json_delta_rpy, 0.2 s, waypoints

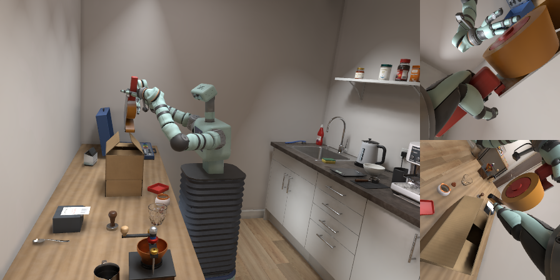R 503 -74 437, 17 -13 -98, 30 95 -7, 25, tips 45 87 62, 23 121 81, 3 128 86. L 573 104 593, 98 -18 -3, 17 97 -17, 0, tips 2 -18 103, 16 -27 68, 5 -26 66. Base. Camera 634 1809 733, -31 -92 -21, -95 30 9

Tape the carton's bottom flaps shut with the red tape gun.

{"right": {"position": {"x": -2.1, "y": 3.5, "z": -11.9}, "rotation": {"roll": -1.3, "pitch": -0.8, "yaw": -9.0}, "grip": 0.29, "thumb": {"thumb_x": -1.0, "thumb_y": 1.0, "thumb_z": 0.4}, "index": {"index_x": -0.2, "index_y": -0.4, "index_z": 0.4}, "middle": {"middle_x": 0.1, "middle_y": 0.1, "middle_z": 0.3}}, "left": {"position": {"x": 1.7, "y": -4.4, "z": 0.6}, "rotation": {"roll": 0.4, "pitch": 0.4, "yaw": -0.5}, "grip": 0.01, "thumb": {"thumb_x": -0.3, "thumb_y": -0.8, "thumb_z": 0.1}, "index": {"index_x": 0.4, "index_y": -0.7, "index_z": -4.9}, "middle": {"middle_x": -0.2, "middle_y": -1.0, "middle_z": -6.9}}}
